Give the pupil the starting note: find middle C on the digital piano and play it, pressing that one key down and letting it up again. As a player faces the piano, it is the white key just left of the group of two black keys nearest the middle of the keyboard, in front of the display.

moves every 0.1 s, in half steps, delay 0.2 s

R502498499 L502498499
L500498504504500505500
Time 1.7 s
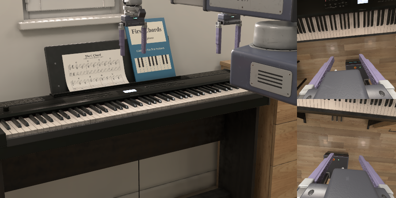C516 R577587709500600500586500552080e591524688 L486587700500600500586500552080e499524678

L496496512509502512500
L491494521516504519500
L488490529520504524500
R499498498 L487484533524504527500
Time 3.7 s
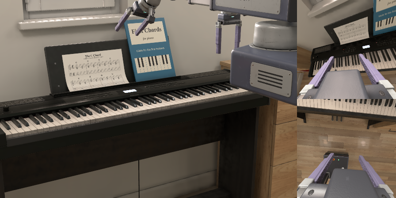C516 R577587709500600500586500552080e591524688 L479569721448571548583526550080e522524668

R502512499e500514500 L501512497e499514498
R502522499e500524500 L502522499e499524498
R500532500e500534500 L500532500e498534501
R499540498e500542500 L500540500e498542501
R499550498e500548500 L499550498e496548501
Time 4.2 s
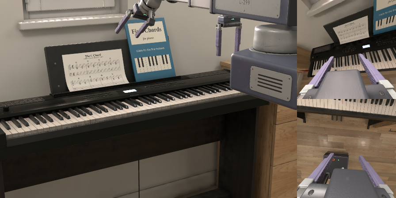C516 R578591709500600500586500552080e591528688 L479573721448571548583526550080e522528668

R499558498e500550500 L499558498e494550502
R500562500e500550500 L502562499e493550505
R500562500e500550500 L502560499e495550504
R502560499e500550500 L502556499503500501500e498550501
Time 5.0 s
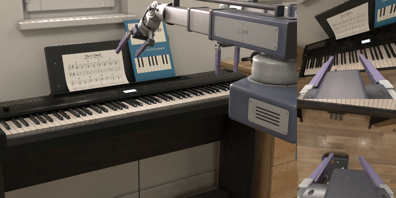C516 R578611709500600500586500552080e591548688 L479593721450572548583525550080e521548668

R499562498e500550500 L502554499e501550502
R502562499e500550500 L502554499e501550502
R502562499e500550500 L502554499e500550500
R502562499e500550500 L500554500e498550501
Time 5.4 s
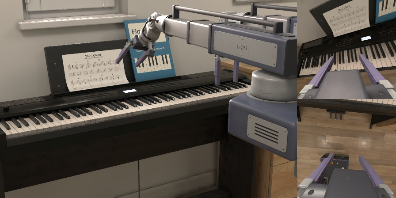C516 R577621709500600500586500552080e591558688 L479603721450572548583525550080e521558668

R500560500e500550500 L499554498e498550501
R500560500e500550500 L499554498e500550500
R499562498e500550500 L501554497e500550500
R501562497e500550500 L502556499e499550503
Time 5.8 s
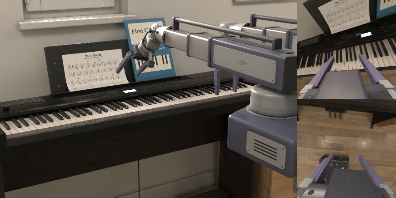C516 R578631709500600500586500552080e591568688 L479613721450572548583525550080e521568668

R499562498e500550500 L502556499e499550503
R500562500e500550500 L500554500e499550503
R500562500e500550500 L500554500e498550501
R502562499e500550500 L500556500e498550501
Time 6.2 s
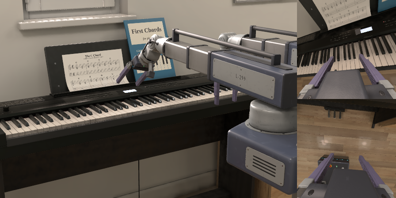C516 R577641709500600500586500552080e591578688 L479623721450572548583525550080e521578668

R502560499e500550500 L499554498e500550500
R500556500e500550500 L501550497e501550497
R500550500e500550500 L501542497e505550496
R499540498e500542500 L502534499e505542496
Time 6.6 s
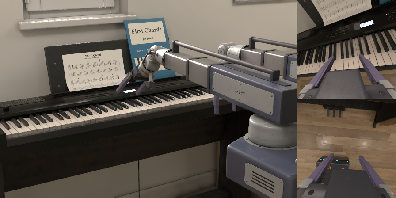C516 R578651709500600500586500552080e591588688 L479633721449572548583525550080e521588668

R501526497e500528500 L500522500e502528499
Re500512500 L500508500e500512500
hold
R500498500
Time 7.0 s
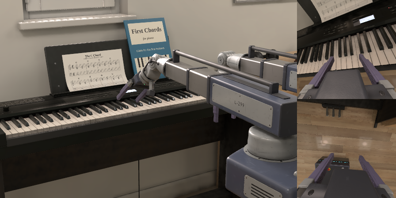C516 R578657709500600500586500552080e591594687 L479638721449571549583526550080e522594668

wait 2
L500500500
L499510498494498496500
L499520496486496493500
L499528498480494488500
L501528497480494487500
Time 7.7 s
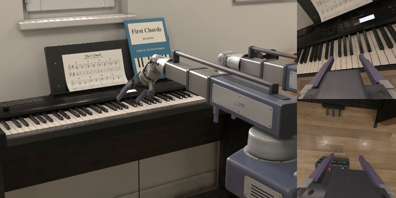C516 R578657709500600500586500552080e591594688 L479640721449573547583526550080e521594670

L502526499482494488500
L499522498483494490500
L500516500486494491500
L500512500488496492500
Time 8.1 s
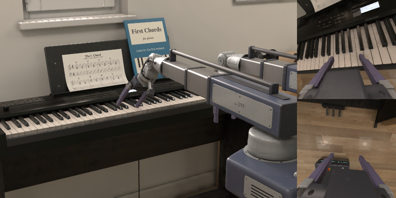C516 R577657709500600500586500552080e591594688 L479645721454581535583526550080e518594677

L500506500
hold
L499492498503500503500
L499486498509502507500
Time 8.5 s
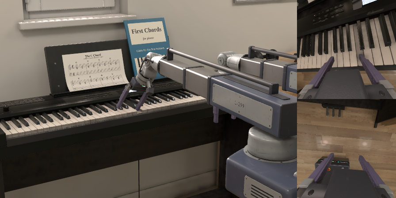C516 R577657709500600500586500552080e591594688 L478648721456585528583526550080e516594680

L501474497515506511500
L501466497521508515500
L504458494526508516500
L508454488528508517500
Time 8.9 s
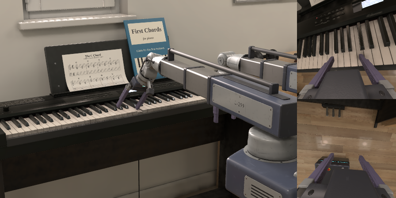C516 R577657709500600500586500552080e591594688 L478645720453581535583526550080e519594674

L518452474528508517500
L530450456526508518500
L541454436523508515500
L549458422518506512500
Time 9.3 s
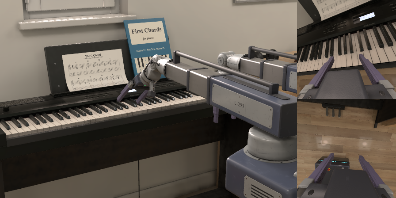C516 R577657709500600500586500552080e591594688 L480637717448568551583526550080e525594660

L553466417515506511500
L554472418512504508500
L545478430509502505500
L533486448506502504500
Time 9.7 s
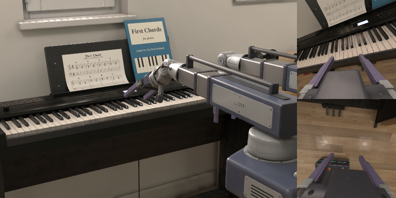C516 R578657709500600500586500552080e591594688 L489630702445557561583526550080e536594639

L519492471
hold
L501498497
hold
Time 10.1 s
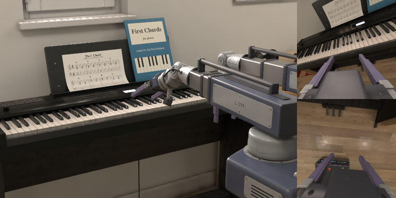C516 R578657709500600500586500552080e591594688 L495627693445553564583526550080e540594631

hold
hold
hold
hold
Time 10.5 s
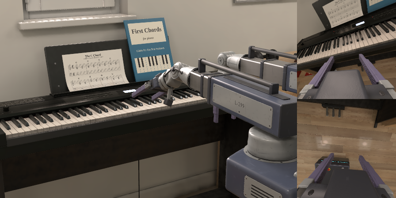C516 R577657709500600500586500552080e591594688 L495627693445553564583526550080e540594631

hold
hold
hold
hold
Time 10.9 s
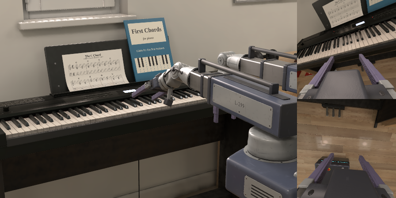C516 R578657709500600500586500552080e591594688 L495628693445553564583526550080e540594631

done
